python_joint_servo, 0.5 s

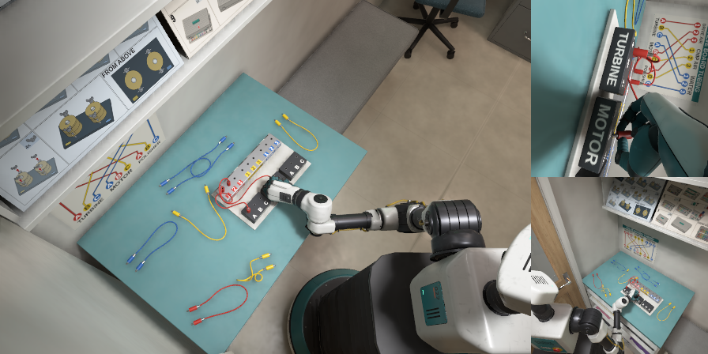R joints -13 20 108 -36 -52 -5, 405 -447 49, 15 -84 -53, 99 16 3, 0, tips 10 35 106, 19 54 109, 6 46 61, -10 44 54, -23 42 50. Torso joints 398. Base. Camera 497 86 1272, -5 -41 -91, -100 0 5
arm.servo_j([-0.224, 0.345, 1.891, -0.632, -0.902, -0.081])
arm.gripper.move(0.000)
arm.move_thumb(0.010, 0.035, 0.106)
arm.move_index(0.019, 0.054, 0.109)
arm.move_middle(0.006, 0.046, 0.061)
arm.move_ring(-0.010, 0.044, 0.054)
arm.move_little(-0.023, 0.042, 0.050)
torso.move(0.398)
base.move(0.000, 0.000, 0.000)

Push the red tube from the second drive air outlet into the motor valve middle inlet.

arm.servo_j([-0.225, 0.337, 1.828, -0.668, -0.850, -0.033])
arm.move_thumb(0.020, 0.057, 0.093)
arm.move_index(0.023, 0.035, 0.094)
arm.move_middle(0.006, 0.046, 0.062)
arm.move_ring(-0.010, 0.044, 0.055)
arm.move_little(-0.022, 0.042, 0.050)
